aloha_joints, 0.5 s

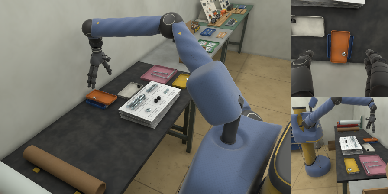R joints 125 18 -134 64 -77 43 26, 960 -264 176, 1 0 -100, -18 98 0, 152, tips 0 -92 177, 15 91 178, -15 91 178. Torso joints 456. Base. Camera -96 529 881, 55 -63 -55, -76 -65 -2
[2.185, 0.323, -2.343, 1.110, -1.351, 0.747, 0.461, 1.00, 0.000, -0.092, 0.177, 0.015, 0.091, 0.178, -0.015, 0.091, 0.178, 0.456, 0.000, 0.000, 0.000]

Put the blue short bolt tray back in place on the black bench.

[2.095, 0.348, -2.307, 1.141, -1.279, 0.657, 0.527, 1.00, 0.000, -0.092, 0.177, 0.015, 0.091, 0.178, -0.015, 0.091, 0.178, 0.457, 0.000, 0.000, 0.000]
